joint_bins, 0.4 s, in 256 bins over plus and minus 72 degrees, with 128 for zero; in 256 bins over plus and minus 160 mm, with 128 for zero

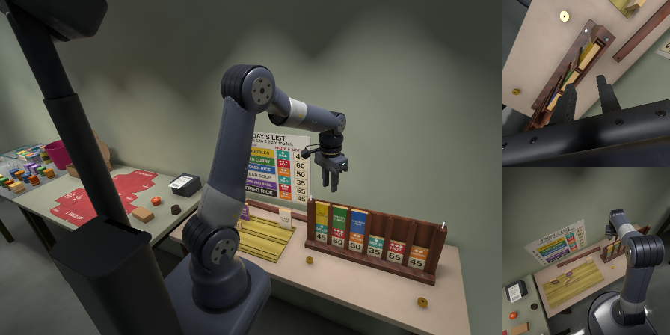R joints 23 31 83 -1 66 14, 481 -182 265, 0 -1 -100, 59 81 -1, 32. Torso joints 528. Base. Camera -293 -367 764, 75 48 -46, 49 -87 -11

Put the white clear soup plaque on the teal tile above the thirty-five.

115 125 133 128 126 83 74 128 128 128 128
